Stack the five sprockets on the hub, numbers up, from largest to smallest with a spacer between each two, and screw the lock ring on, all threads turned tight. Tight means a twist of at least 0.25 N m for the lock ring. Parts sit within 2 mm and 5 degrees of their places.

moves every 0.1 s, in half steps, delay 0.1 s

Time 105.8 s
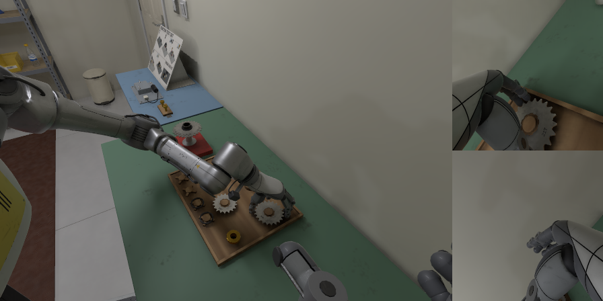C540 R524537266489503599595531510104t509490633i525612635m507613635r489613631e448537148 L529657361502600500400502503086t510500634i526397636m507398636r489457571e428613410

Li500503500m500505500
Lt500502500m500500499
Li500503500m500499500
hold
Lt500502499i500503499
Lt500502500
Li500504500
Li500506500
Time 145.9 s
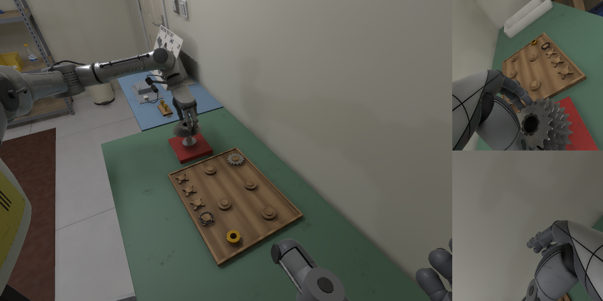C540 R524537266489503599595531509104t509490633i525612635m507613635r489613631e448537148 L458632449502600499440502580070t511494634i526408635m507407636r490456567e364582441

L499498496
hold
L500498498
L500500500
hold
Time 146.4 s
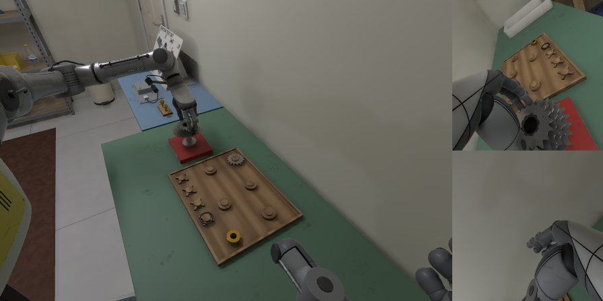C540 R524537266489503599595531509104t509490633i525612635m507613635r489613631e448537148 L458632448502600499440502580070t511494634i526408635m507407636r490456567e364582441

L498498500
hold
hold
Lt500498500i499501500m500501500
Lt500501500i500500501m500500501
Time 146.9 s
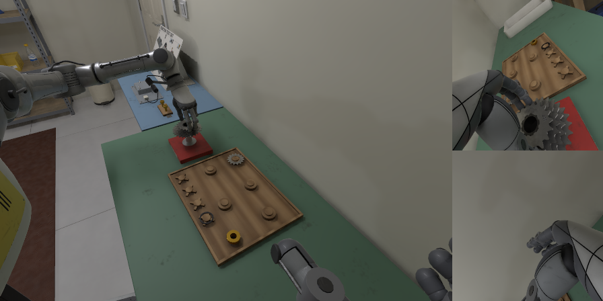C540 R524537266489503599595531509104t509490633i525612635m507613635r489613631e448537148 L458632449502600499440502580070t511495634i526408635m507407636r490456567e364582441

Li500499500m500499500
Lt500501500
Lt500501500i500499499m500498499
Lt500503500i500495500m500495500r500500501
Lt499504500i500493500m500494500r500501503
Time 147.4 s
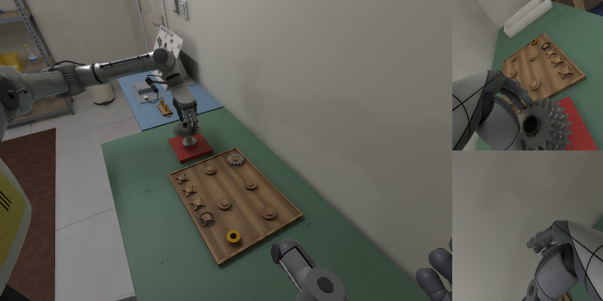C540 R524537266489503599595531509104t509490633i525612635m507613635r489613631e448537148 L458632449502600499440502580074t511496634i526407635m507406636r490456567e364582441

Lt500502500m500495500r500501504
hold
Lt500499500
hold
L497496497
L497492497
L498486500r500500501
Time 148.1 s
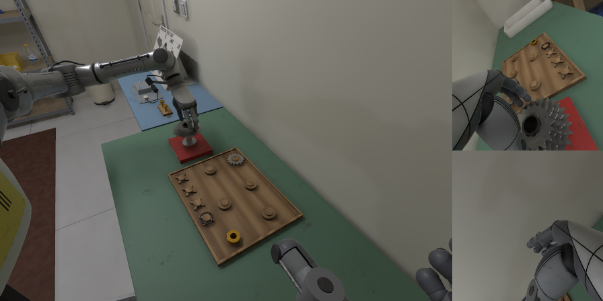C540 R524537266489503599595531509104t509490633i525612635m507613635r489613631e448537148 L458632449502600499440502580082t511498634i526400635m507400636r490457571e364582441

L498482500
L498478500
L499482498
hold
hold
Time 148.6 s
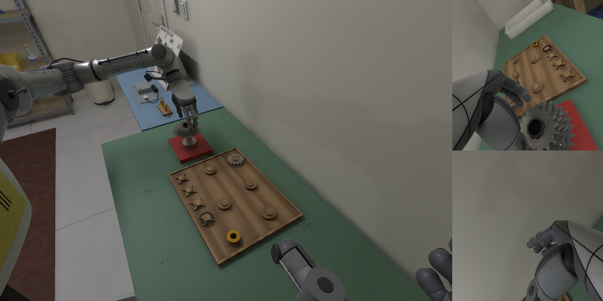C540 R524537266489503599595531509104t509490633i525612635m507613635r489613631e448537148 L458628449502600499440502580082t511498634i526400635m507400636r490457572e364580441

L498498500
hold
L499496494502500499500t501496500i500504500m500503500
L499492485508500494500t501493500i500508500m500507500
L502490474515500489500t502490500i500510500m500510500
L502492464518500484500t502489500i500511500m500511500
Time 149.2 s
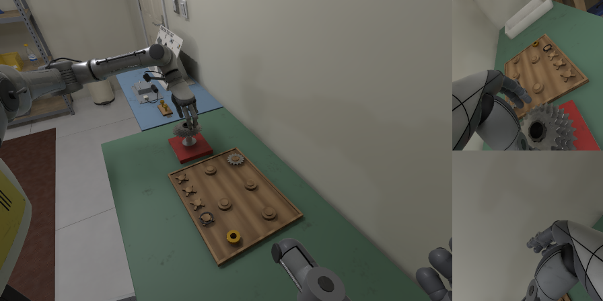C540 R524537266489503599595531510104t509490633i525612635m507613635r489613631e448537148 L459627447504600502440501580072t511493634i526406635m507405636r490457572e362580441

L504494456522502478500t502489500i500505500m500511500
L506496450524502475500t501496500i500505500m500505500
L507498442527502473500t500497500i500504500m500504500
L509500436525502471500i500502500m500502499
L511502429521504470500t500490499i499505500m500507499r500500498
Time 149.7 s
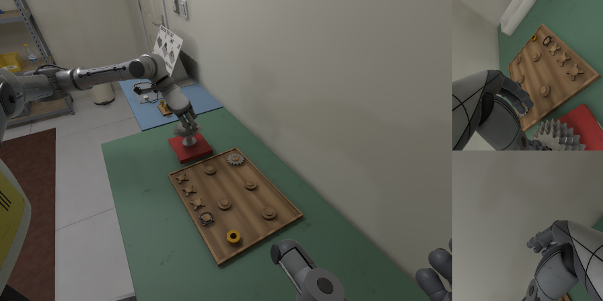C540 R524537266489503599595531510104t509490633i525612635m507613635r489613631e448537148 L461626435524594523440496580050t513483634i526416635m507416636r490457572e352583437

L513504417518504469500t500499500i500501500m500501500r499500500
L518504406511506472500t500495500i500504500m500502500r500500499
L522506398501506480500t499503500i500499500m500497500r500500501e503572462
L524508397493506486500m500498500e521570464
L524512397490508489500e528566468
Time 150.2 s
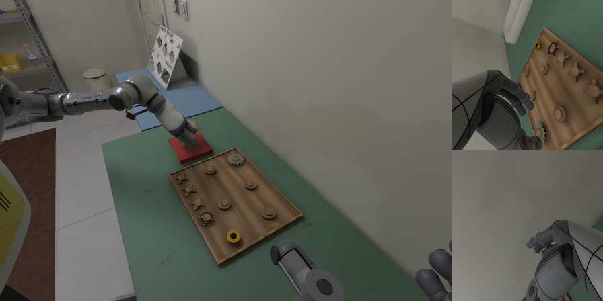C540 R523537266489503599595531510104t509490633i525612635m507613635r489613631e448537148 L467627413545584530443501582044t514479634i526419635m507419635r489457571e346598428

L524514399487508495500e535560471
L523516401484508500500e545556474
L525516403479506510500e559546483
L525520409477506519500e574536493
L525522420477506527500e584526501
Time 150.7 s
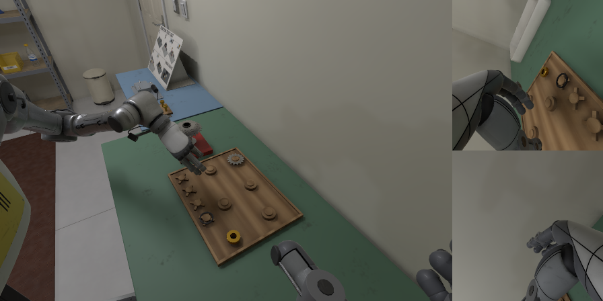C540 R524537266489503599595531509104t509490633i525612635m507613635r489613631e448537148 L473631386545588516447512584047t513481634i525417635m507418635r489457571e357613420

L523522429480504532500
L521524435482502533500
L521526437484502533500
L518532441488502534500
L517540444491502531500
